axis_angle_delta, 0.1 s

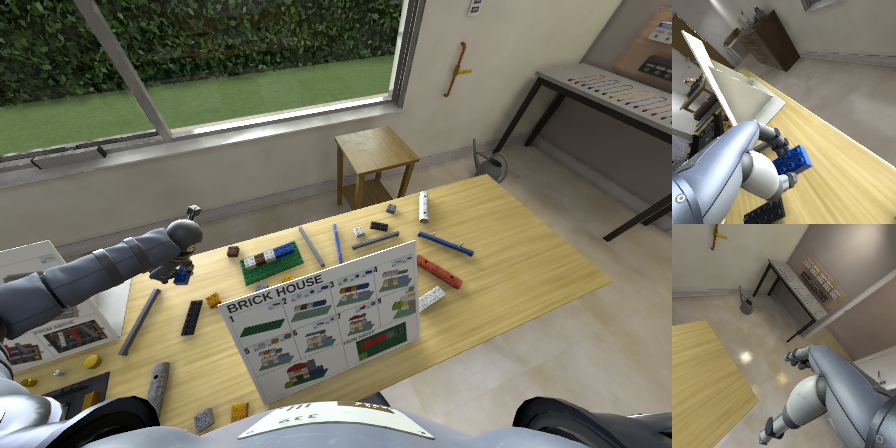R 477 -697 487, 0 -1 -100, 69 -72 0, 96, tips 15 -12 123, 21 106 124, 4 106 125, -13 107 122, -28 104 102. L 444 452 65, 0 1 -100, 9 -100 -1, 25, tips 14 -27 124, 24 -66 125, 9 -67 125, -10 -42 57, -22 -42 51. Base. Head 0 52. Camera 125 0 698, 62 0 -78, 0 -100 0

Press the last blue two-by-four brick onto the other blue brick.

right position: 0.0 -0.1 -0.1
left position: 1.2 -3.2 0.8; rotation: 0.00 0.00 -1.00 8.1; gripper: 1.0; thumb: 0.6 -4.3 -2.1; index: -0.4 2.2 -0.8; middle: -0.4 2.3 -1.0; ring: 0.0 -0.1 -0.1; little: 0.0 0.0 0.0
base: 0.0 0.0 0.0
